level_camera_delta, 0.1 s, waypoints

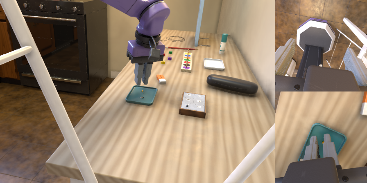R 23 283 674, -7 98 18, 93 0 36, 13. L -411 61 584, 0 100 0, 98 0 -22, 94. Camera 325, 2 43 90, 100 -4 0

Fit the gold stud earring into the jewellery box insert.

R501510497500501499500 L500500500
